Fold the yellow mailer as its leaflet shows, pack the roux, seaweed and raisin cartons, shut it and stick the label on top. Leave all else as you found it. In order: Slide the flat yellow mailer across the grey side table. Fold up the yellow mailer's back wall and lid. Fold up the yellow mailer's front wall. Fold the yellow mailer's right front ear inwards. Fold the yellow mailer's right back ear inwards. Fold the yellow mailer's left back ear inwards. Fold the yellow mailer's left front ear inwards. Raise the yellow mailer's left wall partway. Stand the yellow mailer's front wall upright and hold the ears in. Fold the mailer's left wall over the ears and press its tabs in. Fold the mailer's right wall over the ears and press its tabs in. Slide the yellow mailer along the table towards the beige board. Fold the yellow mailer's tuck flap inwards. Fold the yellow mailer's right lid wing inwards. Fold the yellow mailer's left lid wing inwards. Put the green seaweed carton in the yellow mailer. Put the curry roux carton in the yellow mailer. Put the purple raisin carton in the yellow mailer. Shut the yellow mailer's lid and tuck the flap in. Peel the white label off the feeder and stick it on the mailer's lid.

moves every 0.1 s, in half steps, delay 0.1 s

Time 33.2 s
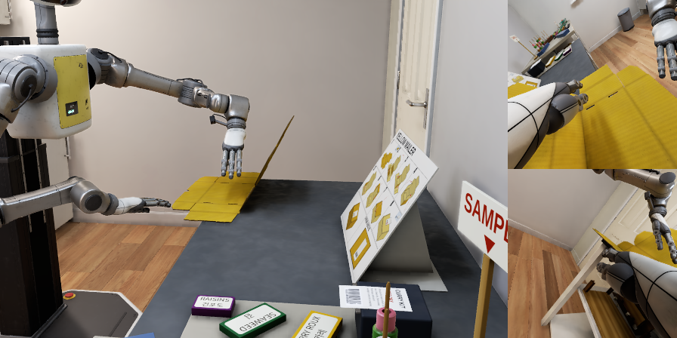C516 R410653626526593527563462568038t531605601i529655605m505665610r481656605e307613551 L481616653500600500504500600039t530395601i529345605m505334610r481344605e439561752

Lt499503503i500502502
Lt494523520i499511511m500507507r501502502
Lt487559535i498520519m501521517r503512511
Lt482594531i496535525m501538522r505521517
Lt484592513i497528518m502536516r506534521
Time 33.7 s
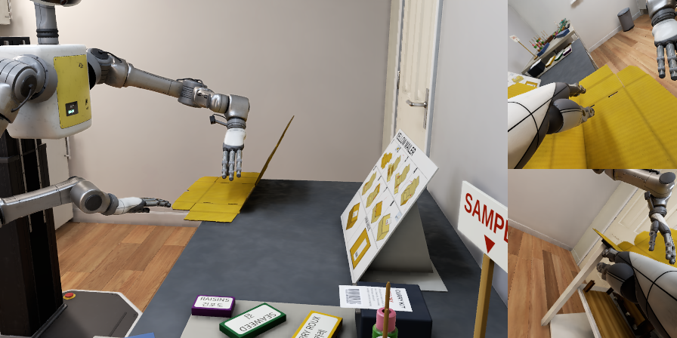C516 R410653626526593527563462568038t531605601i529655605m505665610r481656605e307613551 L481616653500600500504500600071t519447634i527365624m506356627r484355616e439561752

Lm501527509r505525514
Lt496530495i499509504m500515503r503517507
Lm500510501r501510503
hold
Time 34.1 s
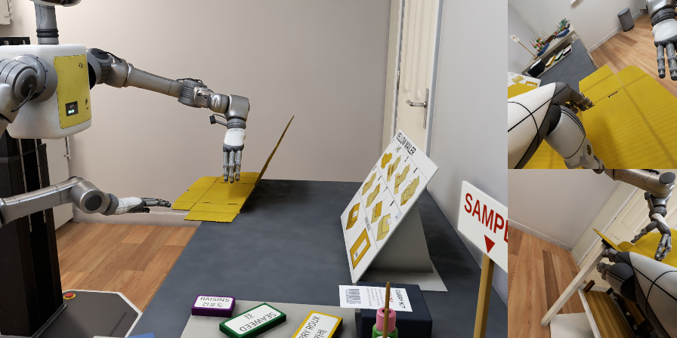C516 R410653626526593527563462568038t531605601i529655605m505665610r481656605e306613551 L481616653500600500504500600104t509510633i525386634m506385636r489383630e439561752

R505500506 L500516500500502500500t501495501i500505501m500506500r500507501
R518500516500502500500 L502546499500506500500t501494501i500506501m500506500r500506501
R528498523500504500500 L504560498500508500500i500505501r500506500
R531498525500504500500 L502556499t500497501m500501500
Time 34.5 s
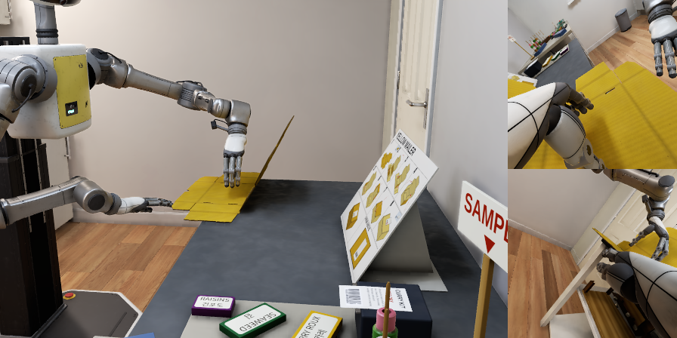C516 R413653628526593527564462567038t531605601i529655605m505665610r481656605e309616555 L482624653500600500508500600096t510505634i524393636m506392635r489391631e439565750

R531498525500504500500 L500542500499502498500t500484502i500509502m500504501
R529496524 L498530501t500499500i501500500m500501500
R526490519500502500500e522518534 L497518499t500489501i500505501m500504500
R521486512500502500500e519514527 Lt500479500i499509501m500507500
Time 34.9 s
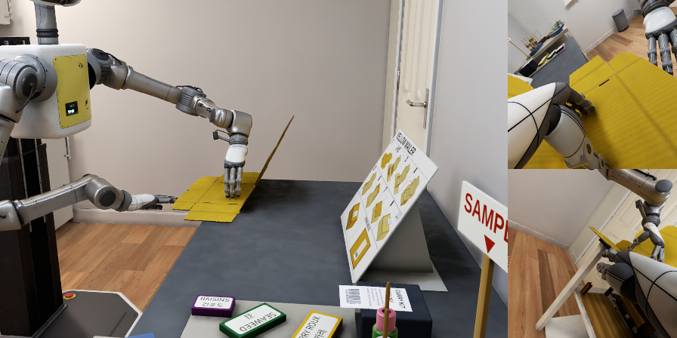C516 R420653633526593527566463566038t531605601i529655605m505665610r481656606e315621562 L482629652501600499509501600088t510500635i525396637m506394635r489393631e438568748

R518476505498500501500e524508504 Lt500474500i499513501m500508501
R512466497496498502500 Lt500479501i499510501m500507501
R508458488495494504500r499502497 Lt499487500i500506500m500503500
R506452484493490508500 L496518502501500502500t499495500i500502500m500499500
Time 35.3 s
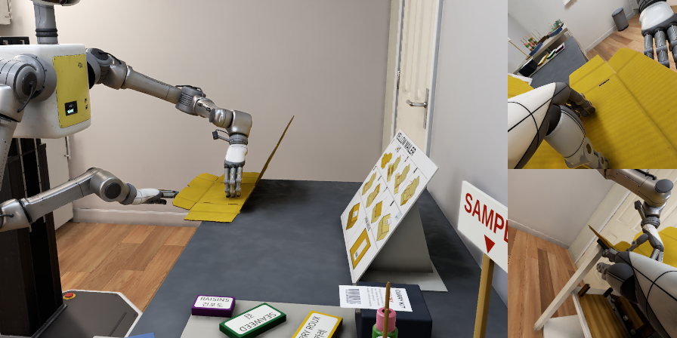C516 R422648633525594525565465567038t531605601i529655605m505665610r482654608e318622562 L482629652501600500509500600077t511493636i524401637m507399636r489393631e438568748

R507450481493490508500r498504495 Lt499499500i500499500m500498500
R511450480493490508500 Lt499502499i500498499
R515450476490488507500r497504495 Lt499504499i500497499m500497500
R520452476490488507500r497504495 Lt499505499i501496499m500497500
